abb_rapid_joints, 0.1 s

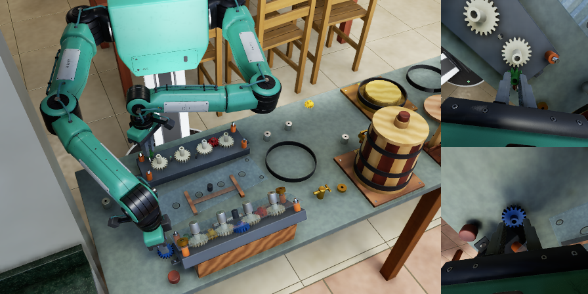R joints 86 13 -94 46 -81 78 -59, 789 -105 44, 0 17 -98, -100 -1 0, 29. L joints 81 4 -85 100 81 -96 143, 461 -107 83, 1 0 -100, 75 -66 1, 14. Torso joints 583. Base. Camera 1423 -75 1092, -67 14 -73, 21 98 -1
T_ROB_R: MoveAbsJ [85.8,13.3,-93.8,45.8,-81.2,78.2,-59.4], vmax, fine, tool0;
T_ROB_R: g_MoveTo 29.1;
T_ROB_L: MoveAbsJ [80.9,4.5,-85.4,100.2,80.8,-95.6,143.2], vmax, fine, tool0;
T_ROB_L: g_MoveTo 13.8;
Set_torso [583.3];
Set_base [0.0,0.0,0.0];

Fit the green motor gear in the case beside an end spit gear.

T_ROB_R: MoveAbsJ [85.5,13.1,-93.8,45.4,-81.2,78.0,-59.6], vmax, fine, tool0;
T_ROB_L: MoveAbsJ [80.8,4.3,-85.5,100.2,80.6,-95.6,143.4], vmax, fine, tool0;
T_ROB_L: g_MoveTo 0.0;
Set_base [0.0,-0.1,0.0];
